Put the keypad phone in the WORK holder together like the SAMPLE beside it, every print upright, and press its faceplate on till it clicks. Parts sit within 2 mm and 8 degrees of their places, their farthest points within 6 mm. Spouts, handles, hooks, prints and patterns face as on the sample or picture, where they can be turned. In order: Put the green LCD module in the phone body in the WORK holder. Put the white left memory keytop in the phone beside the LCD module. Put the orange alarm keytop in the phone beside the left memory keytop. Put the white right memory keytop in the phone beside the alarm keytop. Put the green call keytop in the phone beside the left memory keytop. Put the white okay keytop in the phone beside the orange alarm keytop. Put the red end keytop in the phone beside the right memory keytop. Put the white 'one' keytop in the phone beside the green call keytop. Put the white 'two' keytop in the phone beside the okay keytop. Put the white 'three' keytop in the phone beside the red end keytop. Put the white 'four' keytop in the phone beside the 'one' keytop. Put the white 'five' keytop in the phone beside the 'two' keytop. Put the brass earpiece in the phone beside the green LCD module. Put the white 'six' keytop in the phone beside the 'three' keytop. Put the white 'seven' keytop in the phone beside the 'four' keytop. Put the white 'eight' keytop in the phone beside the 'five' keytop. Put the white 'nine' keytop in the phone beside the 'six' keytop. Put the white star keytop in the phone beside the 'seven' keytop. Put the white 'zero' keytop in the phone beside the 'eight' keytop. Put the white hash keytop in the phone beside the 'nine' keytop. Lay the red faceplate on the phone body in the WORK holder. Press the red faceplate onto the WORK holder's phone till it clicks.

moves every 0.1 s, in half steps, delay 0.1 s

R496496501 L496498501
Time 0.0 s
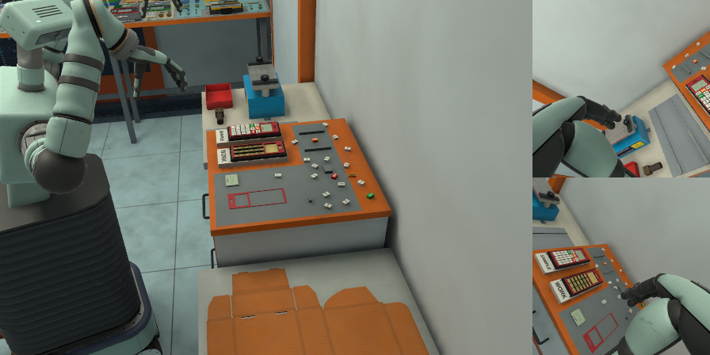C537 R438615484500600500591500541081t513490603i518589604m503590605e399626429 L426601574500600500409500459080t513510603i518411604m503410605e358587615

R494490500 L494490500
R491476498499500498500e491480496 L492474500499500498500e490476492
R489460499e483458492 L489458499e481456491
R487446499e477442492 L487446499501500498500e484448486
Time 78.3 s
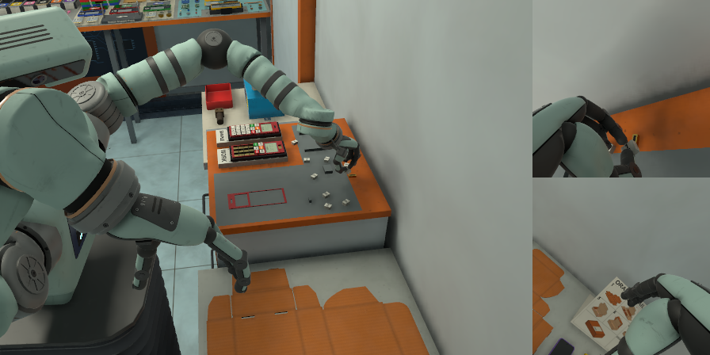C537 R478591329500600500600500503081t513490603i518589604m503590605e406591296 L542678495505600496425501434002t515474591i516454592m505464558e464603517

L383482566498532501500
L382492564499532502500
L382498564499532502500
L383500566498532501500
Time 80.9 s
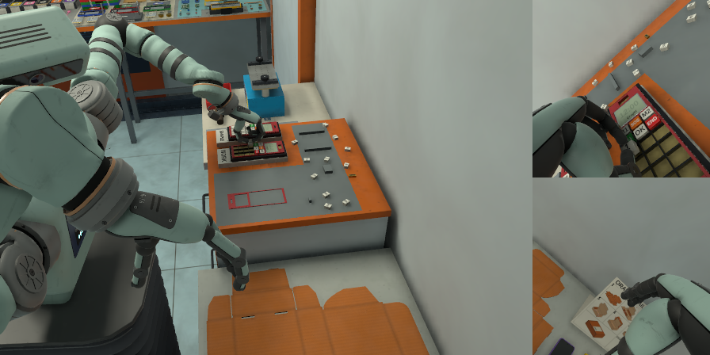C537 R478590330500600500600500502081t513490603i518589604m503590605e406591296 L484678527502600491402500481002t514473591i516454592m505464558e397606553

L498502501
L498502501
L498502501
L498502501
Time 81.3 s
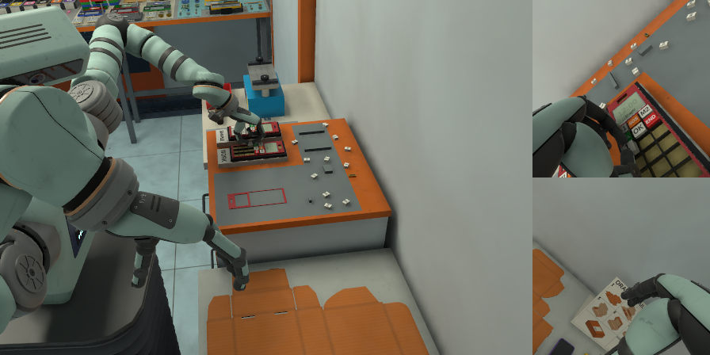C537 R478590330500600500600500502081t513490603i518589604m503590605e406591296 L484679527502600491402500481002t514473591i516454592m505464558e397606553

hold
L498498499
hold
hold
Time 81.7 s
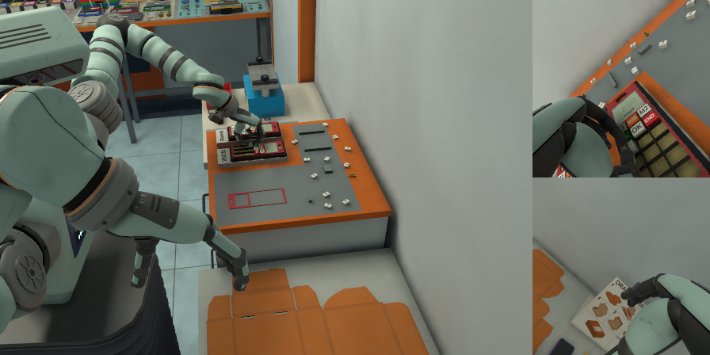C537 R478590330500600500600500502081t513490603i518589604m503590605e406591296 L484680527502600491402500481002t514473591i516454592m505464558e397606553

L498496501t501498499i500502499
L498494501t500499500i500501500
Lt500501500i500499500
L499494498t500502500i500498500
L503490495500498500500t500503500i500497500
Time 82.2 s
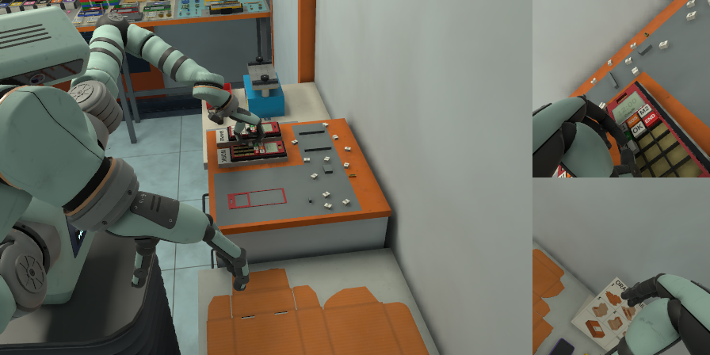C537 R478590330500600500600500502081t513490603i518589604m503590605e406591296 L484680527502600491402500481002t515474591i516454592m505464558e397606553

L507484488500494500500t499506500i499491500m500500502
L522474467500486500500t500503500m500500503
L541470444502476499500t500501500m500500503
L558478423502466501500t500499500i499498500m500500502
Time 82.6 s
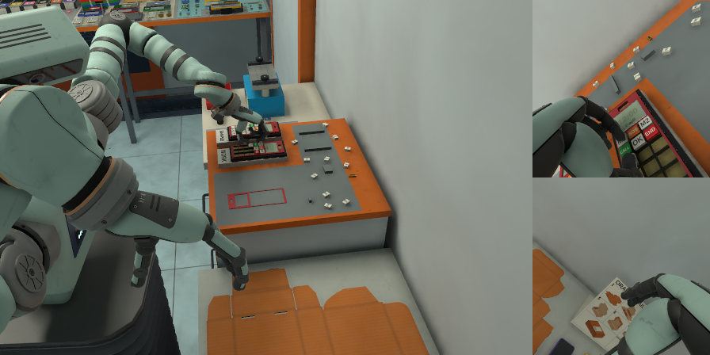C537 R478590330500600500600500502081t513490603i518589604m503590605e406591296 L486677524502600491403500475011t514478591i515446592m505464560e401605553

L569488407502460501500m500500502
L575494400502458499500
L574494398502456499500
L573496400502456499500
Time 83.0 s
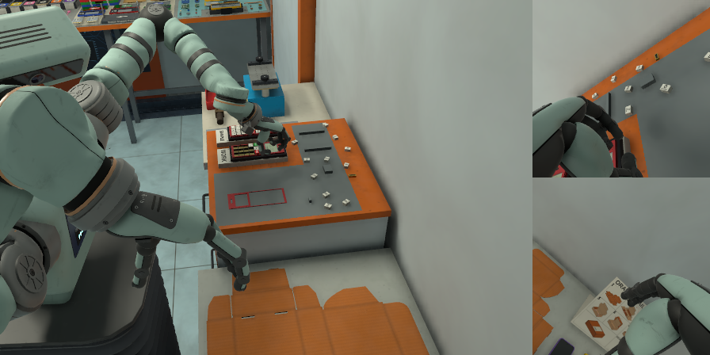C537 R478591330500600500600500502081t513490603i518589604m503590605e406591296 L502674505503600494414500449011t514477591i515444592m505464562e432599545

L573498400502456499500
L573506400500458500500
L570516403500460500500
L559526418502464499500
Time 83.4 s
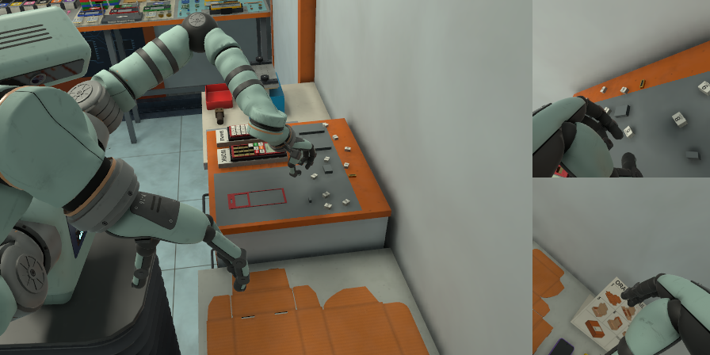C537 R478590330500600500600500502081t513490603i518589604m503590605e406591296 L519675483504600496436500423011t514477591i514444592m505464562e460599520

L547528436500472500500
L529520461499484498500
L512512484499494498500
L501504498499498498500
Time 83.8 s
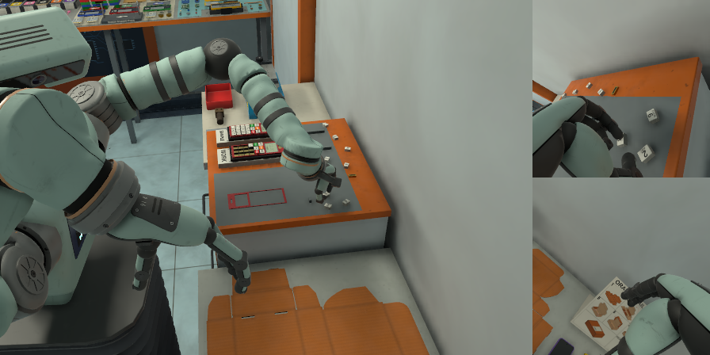C537 R478591329500600500600500502081t513490603i518589604m503590605e406591296 L530680468504600498455500411011t514477591i514444592m505464562e472605500

hold
hold
hold
hold
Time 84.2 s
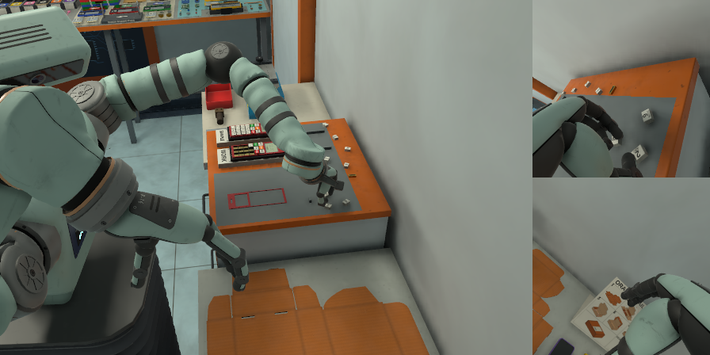C537 R478590330500600500600500502081t513490603i518589604m503590605e406591296 L530681467505600498456500410011t514477591i514444592m505464562e472606499

hold
L497498505
L498498507
hold
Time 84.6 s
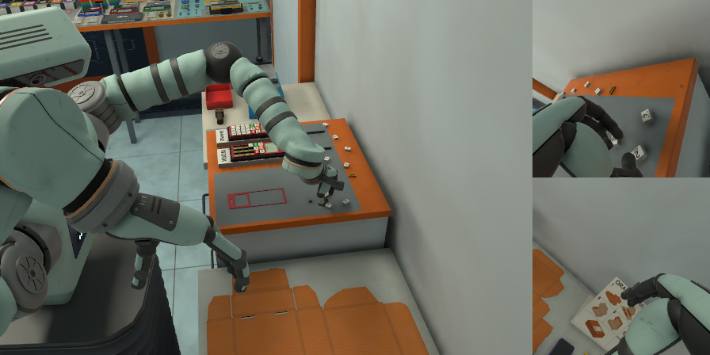C537 R478591329500600500600500502081t513490603i518589604m503590605e406591296 L530681467505600498456500410011t514477591i514444592m505464562e472606499

hold
hold
L498504501
L496510499
